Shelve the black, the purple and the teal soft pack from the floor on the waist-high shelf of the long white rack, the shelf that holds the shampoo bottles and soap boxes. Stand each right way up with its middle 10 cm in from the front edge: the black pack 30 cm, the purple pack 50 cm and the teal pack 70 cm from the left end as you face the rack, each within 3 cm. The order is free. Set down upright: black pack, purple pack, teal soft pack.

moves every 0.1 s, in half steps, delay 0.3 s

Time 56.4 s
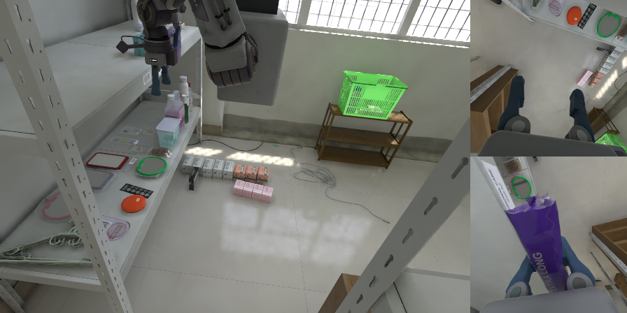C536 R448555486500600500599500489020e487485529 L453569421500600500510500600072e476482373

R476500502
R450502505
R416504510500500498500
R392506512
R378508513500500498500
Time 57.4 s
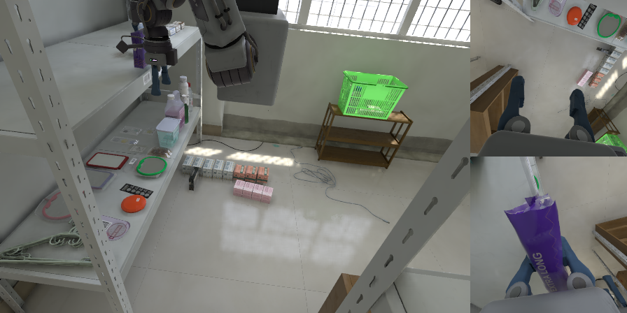C536 R421557488503600499599497489020e473488515 L453569420500600500510500600072e476482373

R436518508500500502500
R460524503
R480530502
R490532502500500502540
R496524501500500502540
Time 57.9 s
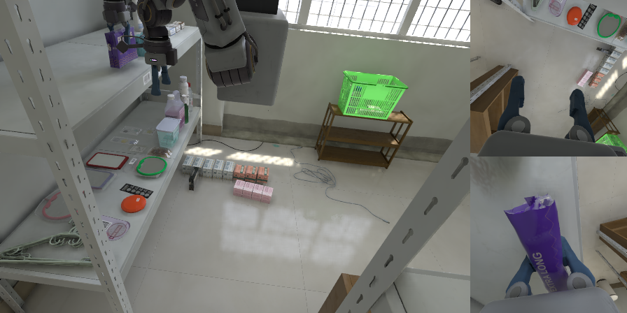C536 R404560490504600500599496490020e462496503 L453569420500600500510500600072e476482373

R498512500500500500540
R500504500500500500540
R500502500500500500540
R500500500500500500533
R500500500
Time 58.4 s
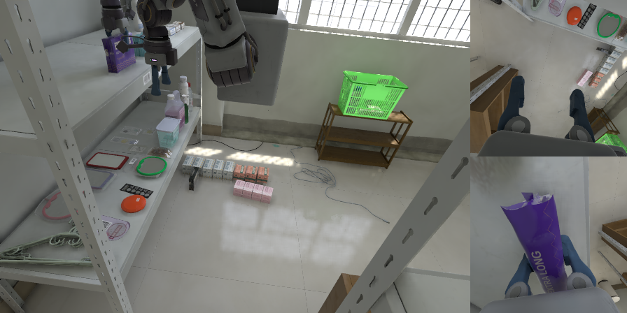C536 R402564490504600500599496490039e460498504 L453569420500600500510500600072e476482373

hold
hold
hold
hold
hold
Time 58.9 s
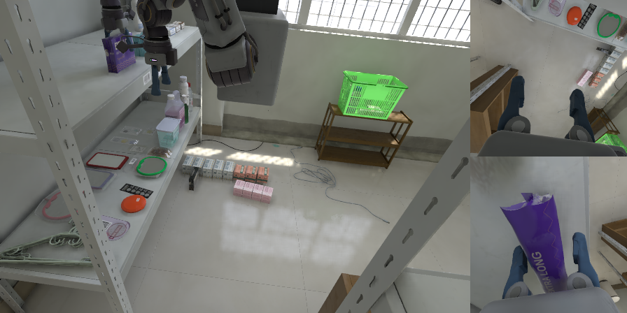C536 R402564490504600500599496490072e460498504 L453569420500600500510500600072e476482373

hold
R500474500
R500448500
R502418500
R510410500
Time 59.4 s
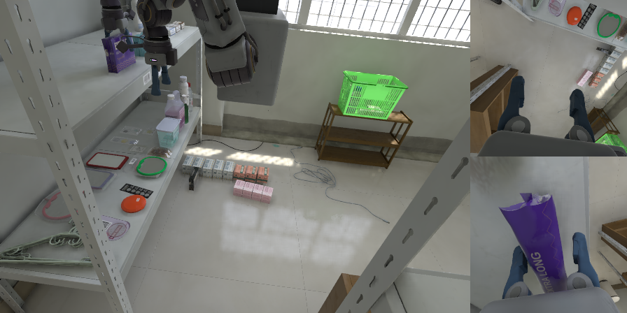C536 R403564490504600500599496490072e460498503 L453569420500600500510500600072e476482373

R540428497500500502500
R576456494501500504500
R608486490501500504500
R624502489501500504500
R630514486
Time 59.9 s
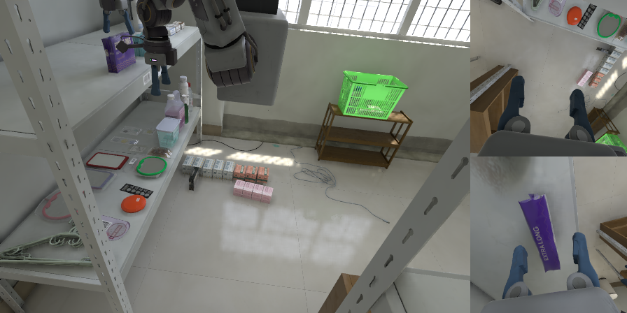C536 R407549490502600500599498489072e467491502 L453569420500600500510500600072e476482373

R630522486500500502500
R628526486
R620528488
R602524489
R578520492
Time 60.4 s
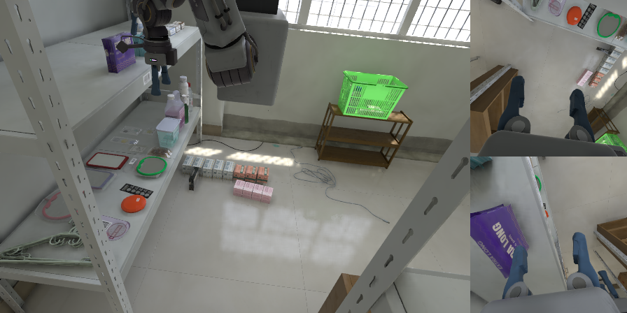C536 R433551487499600500599501489072e481484521 L453569420500600500510500600072e476482373

R548514495
R524508498
hold
hold
hold
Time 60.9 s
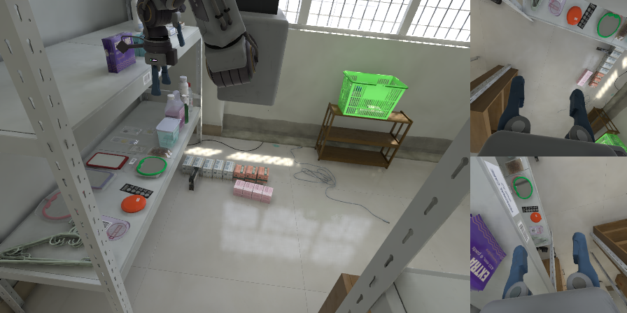C536 R448555485499600500599501489072e486485529 L453569420500600500510500600072e476482373

B500499500
B500494500
B501483500
B501471500
B502459500
B502449500
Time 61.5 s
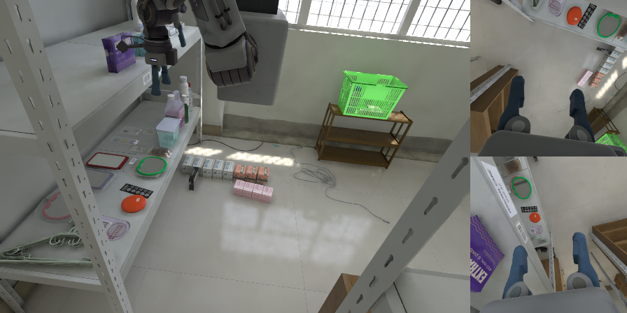C536 R448555486500600500599500489072e486485532 L453569421500600500510500600072e477482375

B503441500
B503435500
B503432500
B503431500
B503432500
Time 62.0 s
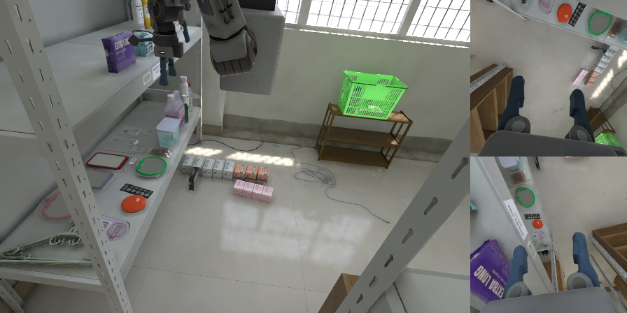C536 R450555511500600500599500489072e488485558 L455569446500600500510500600072e478482402

B503435499
B502440499
B502448500
B502458500
B502470500
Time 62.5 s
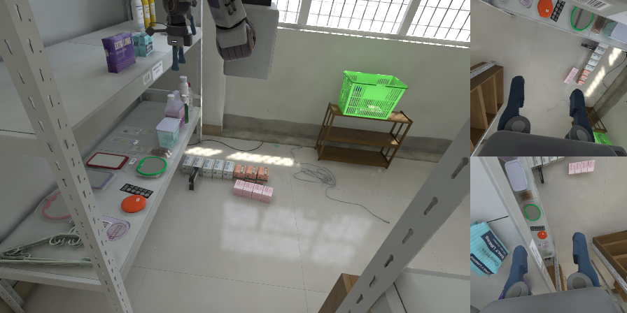C536 R451555546500600500599500489072e490485592 L456569481500600500510500599072e480482436

B501482500
hold
hold
hold
hold
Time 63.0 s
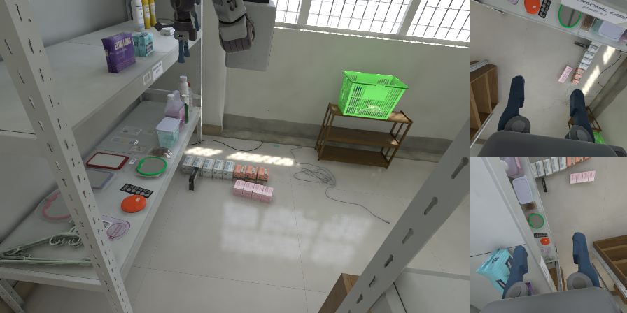C536 R452555563500600500599500489072e490485607 L457569498500600500510500600072e480482450

hold
hold
hold
hold
R500504500 L500504500
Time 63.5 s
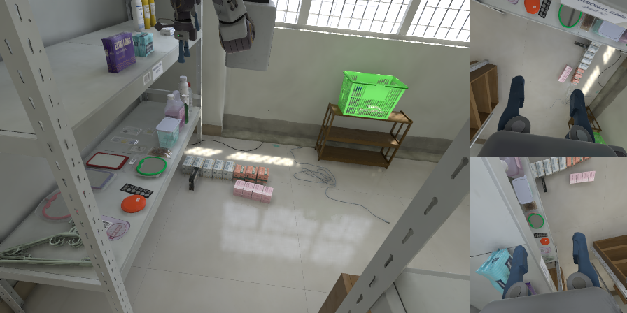C536 R452555562500600500599500489072e490485606 L457569497500600500510500600072e480482449

R500510500e500510500 L500510500e500510500
R500520500e500520500 L500520500e500520500
R500528500e502530500 L500528500e502530500
R500536500e502538500 L500536500e502538500
R500544500e500546500 L500544500e502546500
R500552500e500552500 L500552500e500552500
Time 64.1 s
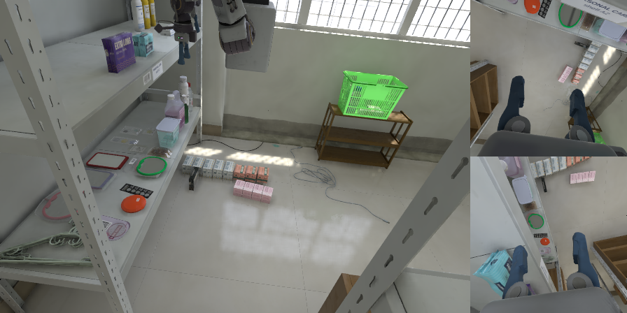C536 R452558562500600500599500489072e490488606 L457572497500600500510500600072e480485449

R500560500e498556500 L500558500e496556501
R500566500e494558501 L500566500e493556503
R500564500e494558501 L500564500e493556503
R500558500e498556500 L500560500e496554503
R500556500e500554500 L500556500e498554500
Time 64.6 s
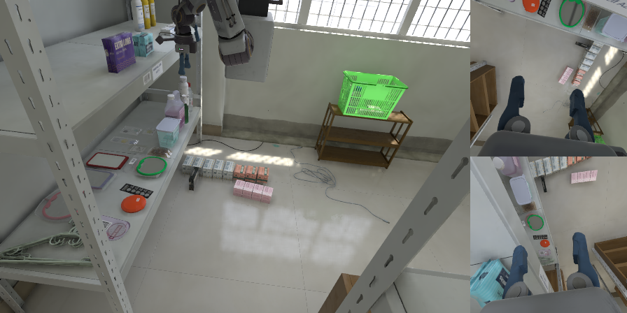C536 R452569562500600500599500489072e490498606 L457583497500600500510500600072e480495450

R500556500e500554500 L500556500e500554500
R500556500e500556500 L500556500e500554500
R500552500e502554500 L500552500e502554500
R500552500e500554500 L500552500e502554500
R500550500e502554500 L500550500e502554498
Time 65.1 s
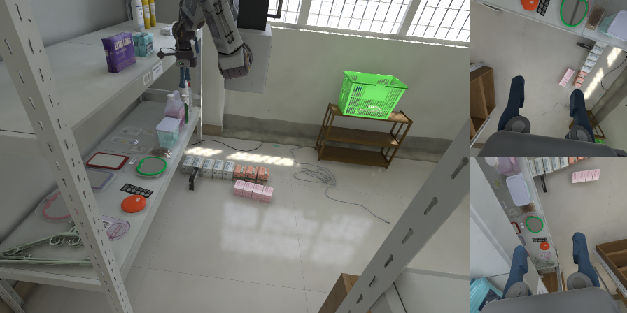C536 R452582562500600500599500489072e489510606 L457596497500600500510500600072e479506450

R500554500e500556500 L500554500e500554500
R500554500e500554500 L500554500e500554500
R500554500e500554500 L500554500e500554500
R500556500e500554500 L500556500e498554500
R500554500e500554500 L500554500e500554500
